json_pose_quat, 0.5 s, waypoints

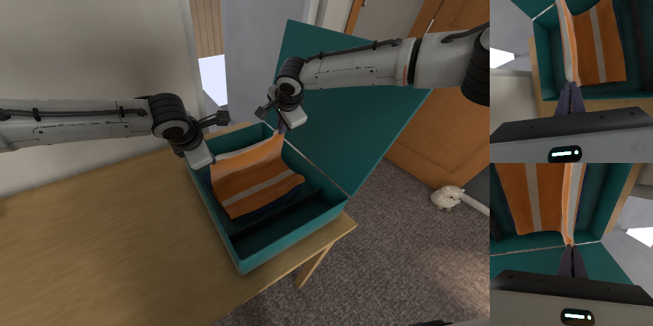R 675 -249 949, 46 -18 -87, 87 28 41, 3. L 587 -2 940, 47 -21 -85, -87 -28 -41, 4. Base. Head -11 45. Camera 150 -16 1341, 70 -14 -70, -20 -98 0
{"right": {"position": [0.675, -0.249, 0.949], "rotation": [0.245, 0.595, 0.761, 0.076], "gripper": 0.003}, "left": {"position": [0.587, -0.002, 0.940], "rotation": [0.067, -0.756, 0.596, -0.261], "gripper": 0.004}, "base": [0.000, 0.000, 0.000], "head": [-0.201, 0.779]}

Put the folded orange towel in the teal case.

{"right": {"position": [0.606, -0.274, 0.878], "rotation": [0.280, 0.598, 0.743, 0.108], "gripper": 0.005}, "left": {"position": [0.520, -0.028, 0.868], "rotation": [0.110, -0.746, 0.595, -0.279]}, "head": [-0.203, 0.780]}
